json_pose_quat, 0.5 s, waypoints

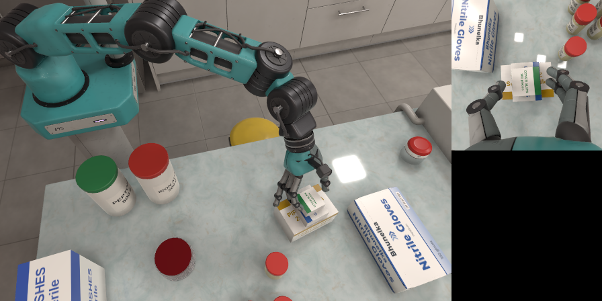R 507 580 134, 52 12 -84, 22 -98 -1, 63, tips 0 -41 122, 19 37 123, 0 37 123, -19 74 117. Camera 753 363 764, -54 8 -84, 21 98 -5
{"arm": {"position": [0.507, 0.580, 0.134], "rotation": [0.034, -0.954, -0.105, -0.278], "gripper": 0.063, "thumb": [0.000, -0.041, 0.122], "index": [0.019, 0.037, 0.123], "middle": [0.000, 0.037, 0.123], "ring": [-0.019, 0.074, 0.117]}}

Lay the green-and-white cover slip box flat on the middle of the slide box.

{"arm": {"position": [0.458, 0.569, 0.206], "rotation": [0.032, -0.955, -0.099, -0.278], "gripper": 0.091, "thumb": [0.000, -0.054, 0.122], "index": [0.019, 0.051, 0.123], "middle": [0.000, 0.052, 0.124], "ring": [-0.019, 0.086, 0.109]}}
